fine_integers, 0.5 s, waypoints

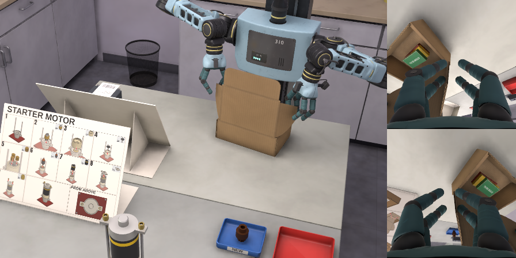R 455 -101 175, 18 14 -97, -48 87 3, 19, tips 19 -21 131, 19 14 130, -19 20 132, -19 -18 131. L 483 214 173, 17 -16 -97, 64 77 -2, 19, tips 19 19 130, 19 -15 130, -19 -20 131, -19 16 130. Base. Camera 2009 495 1124, -76 -33 -56, -42 91 3
45498,-10094,17500,-7264,28356,1272,1915,1890,-2098,13078,1857,1437,13000,-1857,1960,13176,-1857,-1755,13091,48289,21432,17294,9857,27554,-1432,1858,1896,1932,13024,1857,-1546,12952,-1857,-1982,13109,-1857,1587,12990,0,0,0

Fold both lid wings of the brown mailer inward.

51575,-14998,17935,-18555,20819,-3431,4974,1890,-3307,13101,1857,3319,13104,-1857,3346,13088,-1857,-3284,13173,55098,25142,17926,20146,18938,3036,5011,1896,3432,13124,1857,-3286,13124,-1857,-3410,13077,-1857,3226,13146,8,15,1
